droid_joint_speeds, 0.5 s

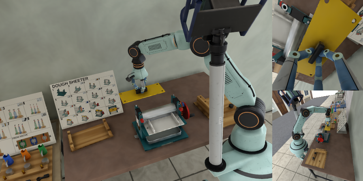R joints -42 26 76 -6 71 44, 410 365 259, -1 0 -100, 100 0 -1, 9, tips 0 -18 147, 7 7 144, -5 7 144. Torso joints 251. Base. Camera -596 655 978, 80 -21 -57, -31 -95 -10

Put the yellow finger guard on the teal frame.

[-0.03, -0.18, 0.34, -0.01, -0.14, 0.06, 0.89, 0.000, 0.000, 0.000, 0.000, 0.000, 0.000, 0.000, 0.000, 0.000, 0.000, 0.000, 0.000, 0.000]
